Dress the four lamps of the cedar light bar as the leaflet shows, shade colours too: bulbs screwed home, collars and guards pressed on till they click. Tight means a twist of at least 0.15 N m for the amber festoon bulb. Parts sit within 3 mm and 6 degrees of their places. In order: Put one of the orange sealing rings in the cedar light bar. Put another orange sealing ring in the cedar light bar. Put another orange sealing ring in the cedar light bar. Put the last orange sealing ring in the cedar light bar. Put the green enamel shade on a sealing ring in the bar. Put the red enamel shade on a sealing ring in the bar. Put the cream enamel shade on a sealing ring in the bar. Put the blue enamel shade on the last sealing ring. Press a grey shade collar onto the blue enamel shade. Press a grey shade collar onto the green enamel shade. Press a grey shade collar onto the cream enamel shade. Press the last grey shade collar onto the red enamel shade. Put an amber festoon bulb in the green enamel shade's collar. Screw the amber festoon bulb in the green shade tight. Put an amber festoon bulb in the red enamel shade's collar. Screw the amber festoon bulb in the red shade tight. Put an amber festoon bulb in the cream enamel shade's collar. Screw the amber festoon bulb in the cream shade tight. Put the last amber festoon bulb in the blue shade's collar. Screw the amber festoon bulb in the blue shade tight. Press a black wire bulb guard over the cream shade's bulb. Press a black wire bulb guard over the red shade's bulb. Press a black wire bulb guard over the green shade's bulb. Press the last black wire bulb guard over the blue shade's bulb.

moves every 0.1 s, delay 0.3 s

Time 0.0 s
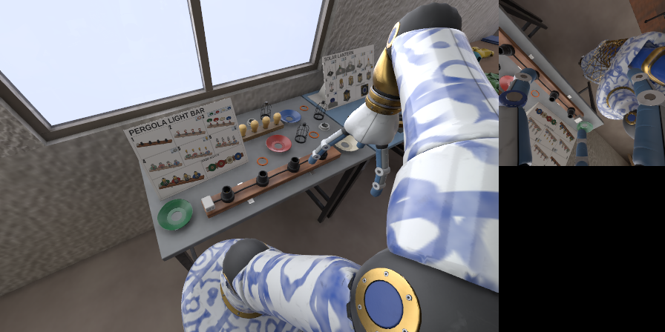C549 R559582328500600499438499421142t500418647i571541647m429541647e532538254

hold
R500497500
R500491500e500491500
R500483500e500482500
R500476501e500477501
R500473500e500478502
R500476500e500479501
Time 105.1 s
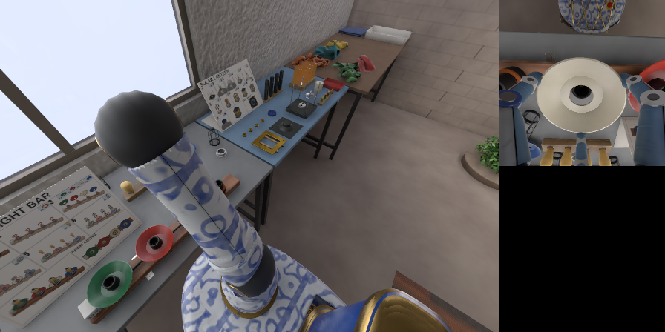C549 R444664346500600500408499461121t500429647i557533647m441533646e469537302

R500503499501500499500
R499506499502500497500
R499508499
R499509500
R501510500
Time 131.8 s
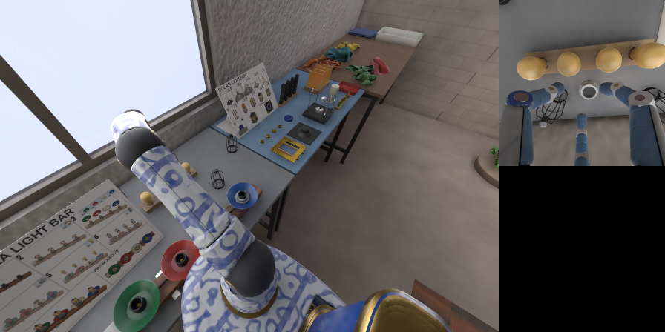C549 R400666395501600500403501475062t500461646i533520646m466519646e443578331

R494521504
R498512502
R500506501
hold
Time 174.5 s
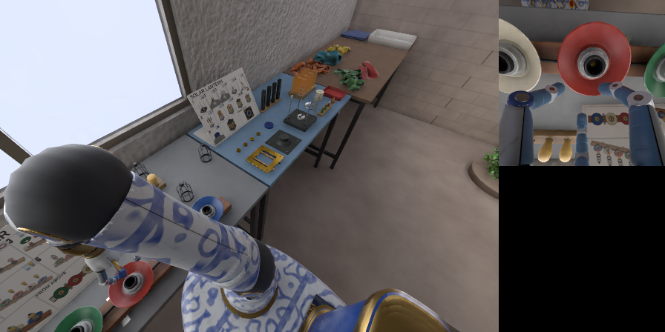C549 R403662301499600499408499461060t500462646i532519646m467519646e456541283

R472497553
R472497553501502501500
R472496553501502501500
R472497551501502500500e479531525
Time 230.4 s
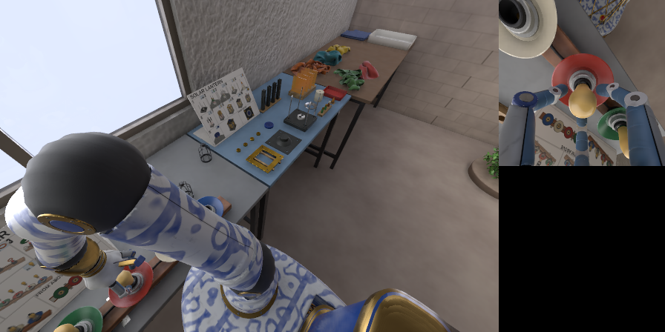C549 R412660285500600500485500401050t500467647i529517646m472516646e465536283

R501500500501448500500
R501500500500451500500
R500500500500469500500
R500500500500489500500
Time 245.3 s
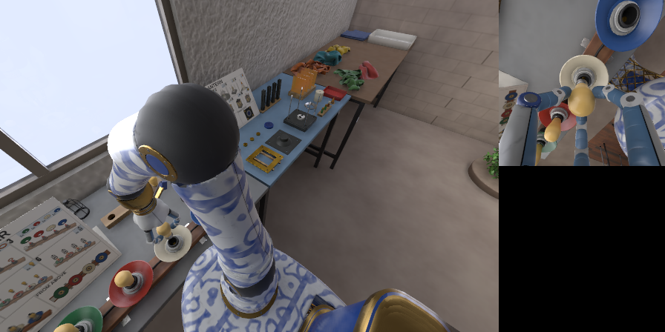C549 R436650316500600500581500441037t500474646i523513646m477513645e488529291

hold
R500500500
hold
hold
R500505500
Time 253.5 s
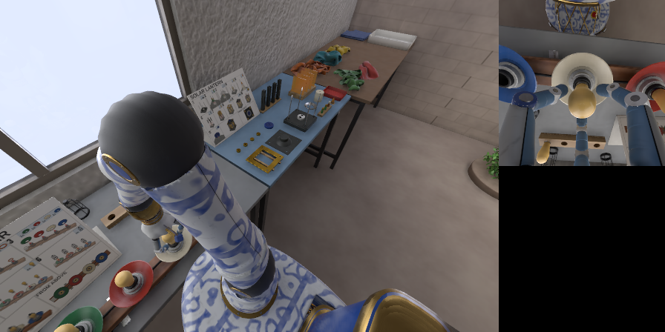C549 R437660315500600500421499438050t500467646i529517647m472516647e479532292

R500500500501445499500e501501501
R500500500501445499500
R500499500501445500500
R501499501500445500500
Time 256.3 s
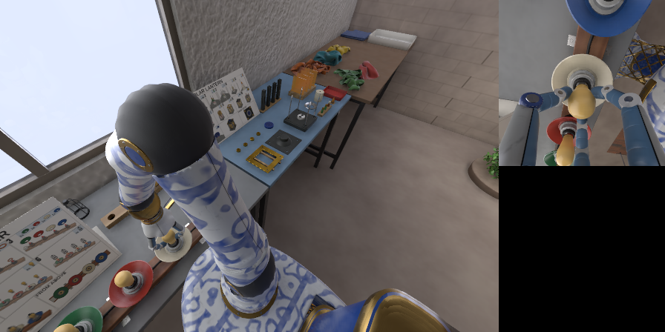C549 R437660315500600500538500408035t500475646i522513646m477514646e480532295

R500499500499556500500
R500499500499557501500
R500499500499556501500
R500499501499556500500
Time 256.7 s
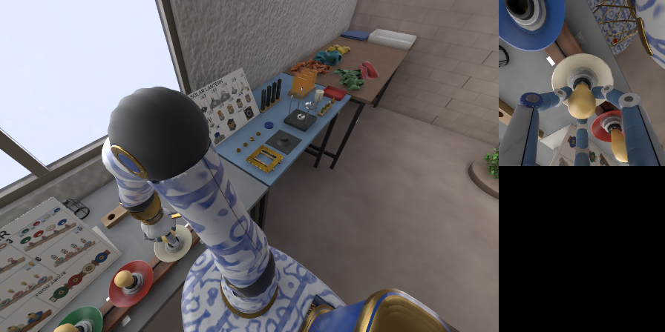C549 R437660315500600500457500409035t500475646i522513646m478514646e479532293

R500499501500556500500
R500499501500556501500e496500492
R500499501499556501500i483493493
R500499501499556501500
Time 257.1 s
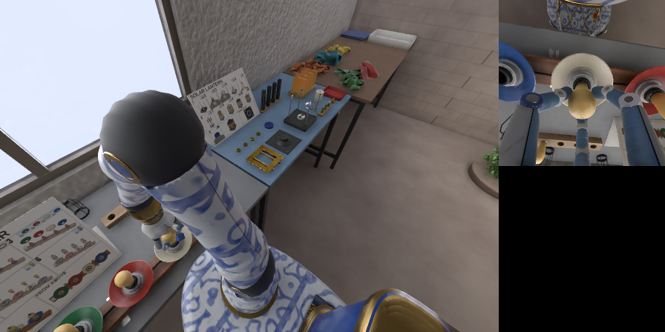C549 R437660315500600500404500471035t500475646i522513646m478514646e478532291

R500499501500556500500
R500499501500557500500
R500499501500556501500
R501499501500556501500
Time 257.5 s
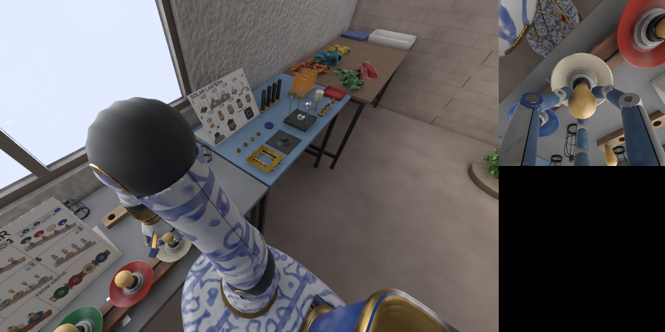C549 R437661315500600499414500551035t500475646i522513647m478514646e476532288

R501499501499556500500
R501499501499556500500
R501499501500556500500
R501499500500556500500e495502488
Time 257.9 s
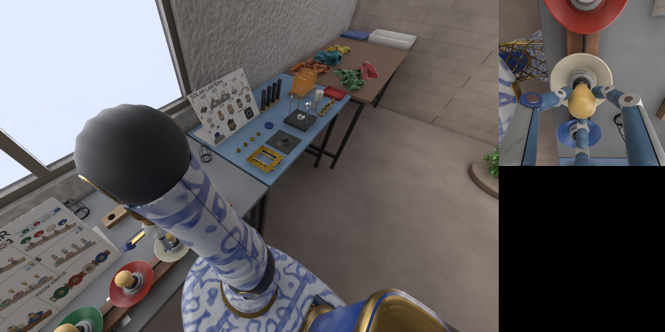C549 R437661315500600500481500598035t500475646i522513647m478514646e475533286

R501499500500556500500
R501500500500556500500
R501499500500556500500
R501499500500556500500
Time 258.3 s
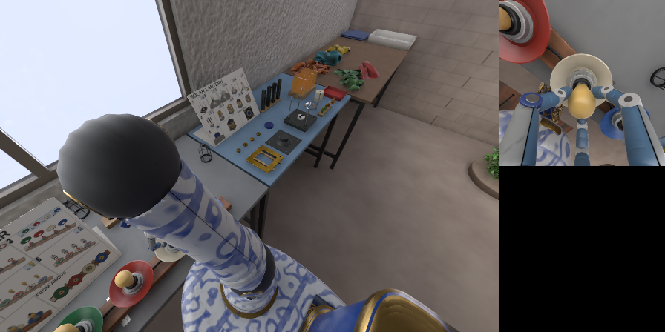C549 R436661315500600499560501580035t500475646i522513647m478513646e472533282

R501500500500556500500
R501499500500556500500
R501499500500556500500
R501500499499556501500e488508479
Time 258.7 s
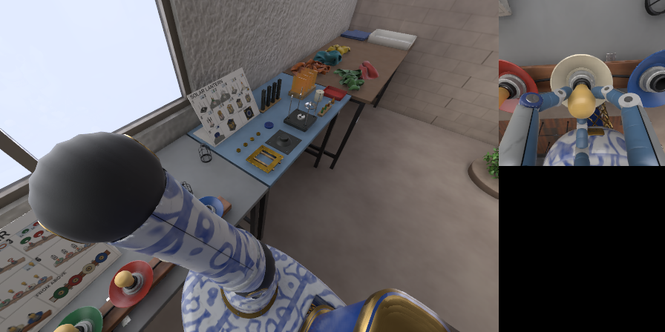C549 R436661316500600500600500510035t500475646i521513646m478513646e469535277

R501500499499552500500e481514469
R501499499500533500500
R500499500
Ri483493492m513492494
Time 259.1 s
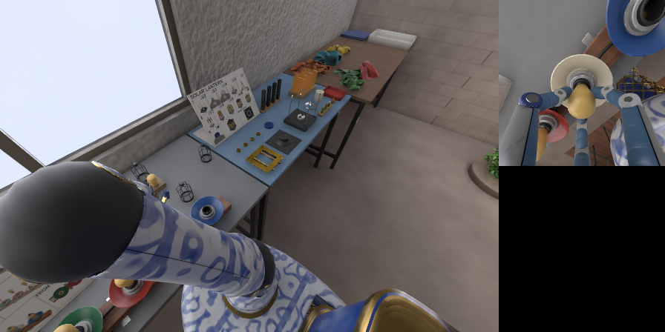C549 R437661315499600499574500433035t500475646i521513646m477513646e463539267

Re498501497
hold
R500499499500500500500
hold
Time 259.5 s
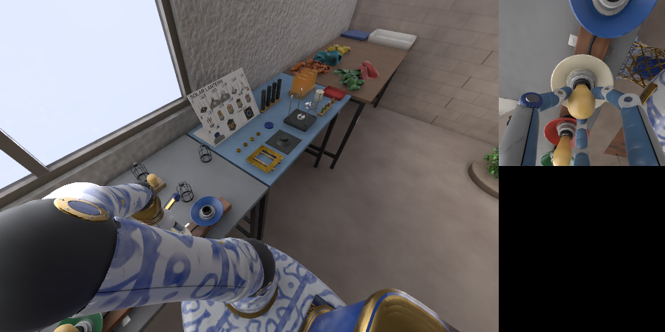C549 R437661316500600500560500420035t500475646i521513646m477513646e462540264

hold
R500498500t500509497i488494495m511494496
R500497500t500503499i496498499m504498499e499502495
R500498499t500499500i501500500m499500500e497504493
R500500499500496500500t500499500i501501500m499501500e497503495
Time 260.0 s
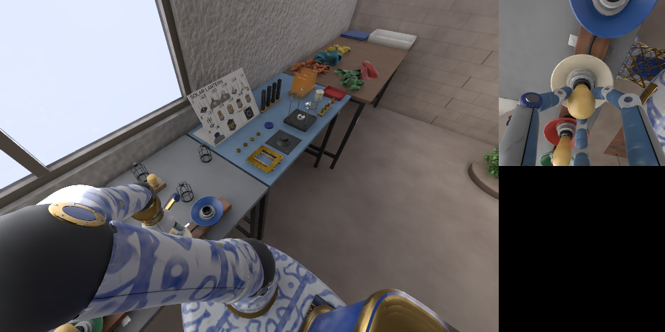C549 R437661316500600500560500420035t500475646i521513646m477513646e462540264

R500500500500478500500t500498499i501501499m498501499
R500500500500458500500t500498500i501501500
R501500500500447500500t500495500i505503500m496503500
R501499500501445500500i506502500m497502500e516488524
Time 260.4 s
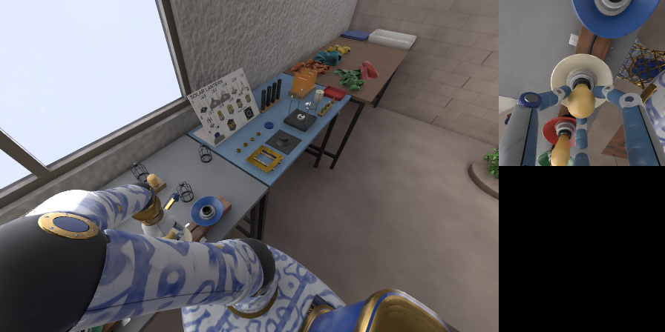C549 R437661316500600500570500429039t500472647i523514647m476514647e461541264

R500499500501446500500
R500499501500446500500
R500500501500446499500i501500500
R500500500501446500500
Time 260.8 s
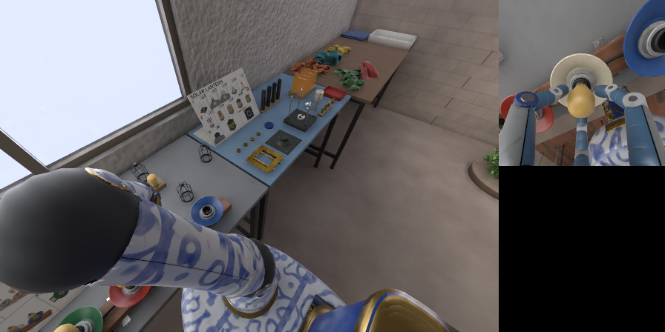C549 R437661315500600500600500500049t500467647i528517647m472516646e467536273

R499500500501446500500
R500499500500446500500
R500499500500446500500
R500500500500446500500
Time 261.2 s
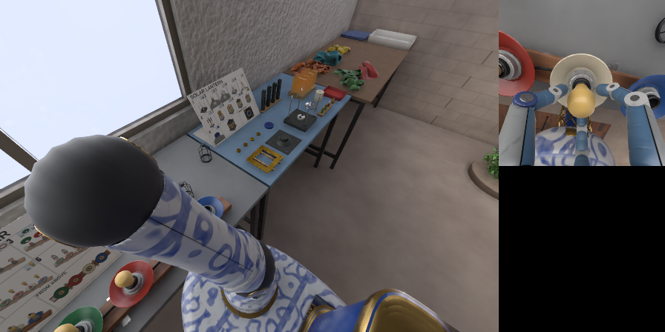C549 R437661315500600500569500573050t500467647i529517647m472516646e471534279

R500500500501446499500
R500500500501446499500
R500499500500446500500
R500499500500446500500
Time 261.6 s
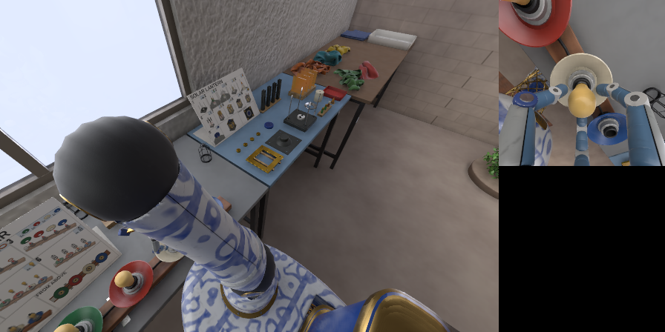C549 R437661315500600500495500600050t500467647i529517647m472516646e473533284

R500500501500446500500
R500500500500446499500
R500500500501446499500
R500500500501445500500
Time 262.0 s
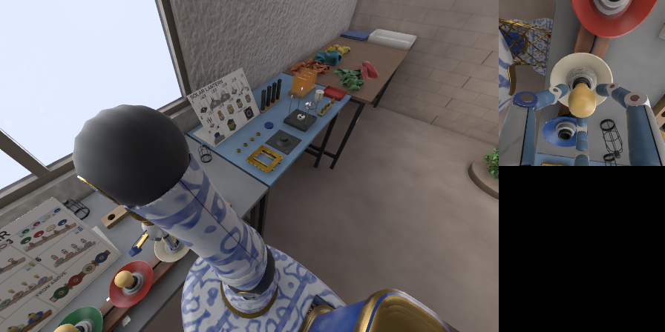C549 R437661315500600500424500565050t500467647i529517647m472516646e475532288

R500500500500445500500
R500500500500446500500
R500499500501446500500e502500502
R500499500501446500500
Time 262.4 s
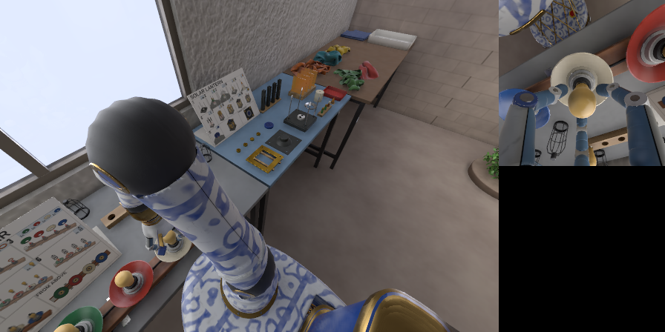C549 R437661315500600500401500489050t500467647i529517647m472516646e477532290

R500500500501446499500
R500500501501446499500
R500500500500445499500
R501500500500445500500
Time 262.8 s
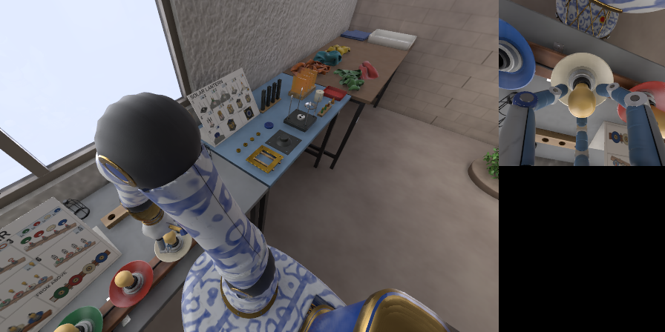C549 R436661316500600500439500421050t500467647i529517647m472516646e478532292

R500500500501446500500
R500499500501446500500
R500500500501446500500
R500500500500450500500
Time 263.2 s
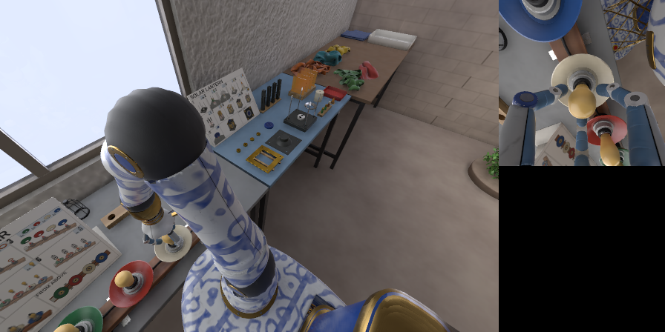C549 R437661315500600500516500401050t500467647i529517647m472516646e479532294

R500500500500468500500
R500500500500488500500
hold
hold
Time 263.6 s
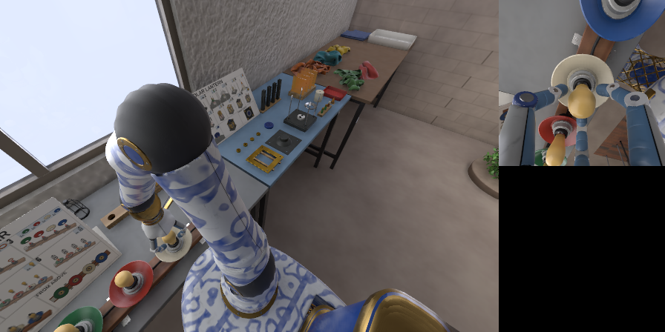C549 R437661316500600500574500433050t500467647i529517647m472516646e480532296

Rt500503500i498499500m502499501
Rt500506500i493496500m506496501
Ri494497500m504498500
Rt500506500m505497500
Rt500505500i496497500m504498500
Rt500503498i496497498m506497498
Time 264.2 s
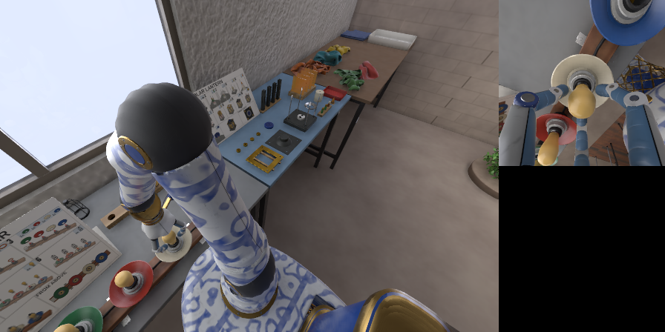C549 R437661316500600500575500434043t500471647i526515647m475514647e480532297

Rt500506497i491495496m510494496
Rt500508496i489494495m512493494
R500499500500504500500i490495496m511494495
R500499500500522500500
R500499500500542500500
